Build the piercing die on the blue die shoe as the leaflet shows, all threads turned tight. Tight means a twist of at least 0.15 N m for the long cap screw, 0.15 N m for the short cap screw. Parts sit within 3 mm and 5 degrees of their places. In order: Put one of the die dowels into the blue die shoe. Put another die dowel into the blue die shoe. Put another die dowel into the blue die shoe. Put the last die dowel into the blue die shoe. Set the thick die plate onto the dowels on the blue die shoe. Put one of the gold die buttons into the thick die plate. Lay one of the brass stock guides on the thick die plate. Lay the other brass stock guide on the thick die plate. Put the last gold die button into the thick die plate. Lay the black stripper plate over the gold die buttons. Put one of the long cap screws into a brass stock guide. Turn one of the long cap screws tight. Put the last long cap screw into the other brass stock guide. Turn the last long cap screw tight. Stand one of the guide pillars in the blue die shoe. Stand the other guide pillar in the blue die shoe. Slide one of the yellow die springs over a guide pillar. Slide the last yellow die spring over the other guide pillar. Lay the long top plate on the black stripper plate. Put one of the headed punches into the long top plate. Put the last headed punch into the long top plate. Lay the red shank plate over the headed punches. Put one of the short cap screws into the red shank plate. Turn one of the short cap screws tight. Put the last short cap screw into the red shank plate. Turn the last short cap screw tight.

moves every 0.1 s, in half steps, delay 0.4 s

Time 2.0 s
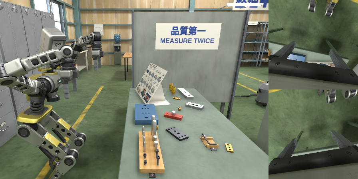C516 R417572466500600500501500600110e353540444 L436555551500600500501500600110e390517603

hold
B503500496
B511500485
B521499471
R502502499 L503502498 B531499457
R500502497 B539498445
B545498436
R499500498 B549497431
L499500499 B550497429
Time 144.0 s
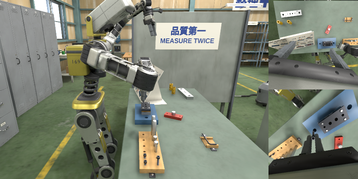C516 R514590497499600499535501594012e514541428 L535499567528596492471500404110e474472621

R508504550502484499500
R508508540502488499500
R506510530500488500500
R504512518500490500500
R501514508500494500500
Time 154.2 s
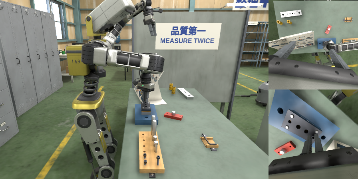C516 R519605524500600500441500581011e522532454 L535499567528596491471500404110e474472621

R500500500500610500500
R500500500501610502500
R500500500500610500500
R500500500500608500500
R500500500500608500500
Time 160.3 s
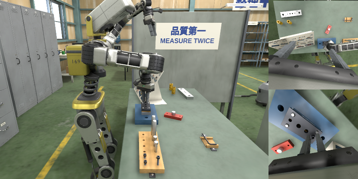C516 R519606524500600500424500565011e523530454 L535499567528596491471500404110e474472621

R500500500500598500500
R500500500500608500500
R500500500500610500500
R500500500500610500500
R500500500500610500500
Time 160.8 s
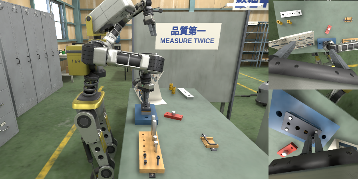C516 R519606524500600500450500587011e522532454 L535499567528596491471500404110e474472621

R500500500500610500500
R500500500500610500500
R500500500500608500500
R500500500500608500500
R499500498502610499500
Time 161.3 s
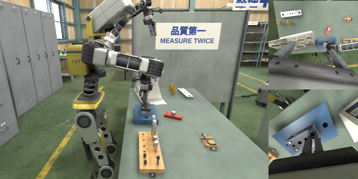C516 R519606524500600500550500587011e521537453 L535499567528596491471500404110e474472621

R499500498502610499500
R497500499500610500500
R497500499498610501500
R497500499501608502500
R497500499501608502500
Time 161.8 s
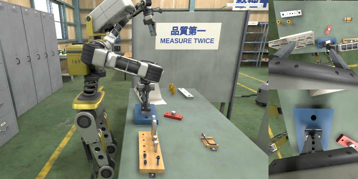C516 R519606524500600501600500501011e519543452 L535499567528596491471500404110e474472621

R497500499500610500500e485534501
R497500499498610501500
R497500499501608502500
R497500499501608502500
R498500501501610502500
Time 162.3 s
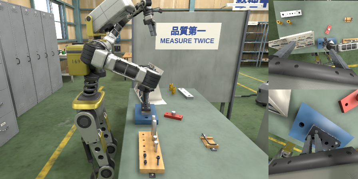C516 R519606524501600501551500414011e517550452 L535499567528596491471500404110e474472621

R498500501500610500500
R498500501500608500500
R498500501501584502500
R498500501501540502500
hold
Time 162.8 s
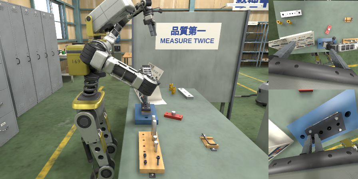C516 R519606524501600500452501412011e512558452 L535499567528596491471500404110e474472621

hold
R498500501500500500510
R498500501500500500508
hold
hold
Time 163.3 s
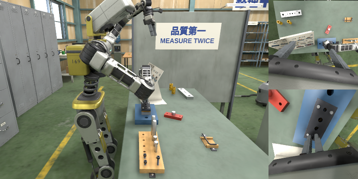C516 R519606524500600500416500445011e510561453 L535499567528596491471500404110e474472621

R500500500500492500500
R500500500500454500500
R502500499500412500500
R502500499500394500500
R500500500500392500500
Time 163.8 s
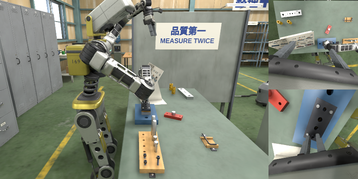C516 R518606524500600500417500445019e510561453 L535499567528596491471500404110e474472621

R500500500500390500500
R500498500500390500500
R500498500500392500500
R500500500500392500500
R500500500500390500500
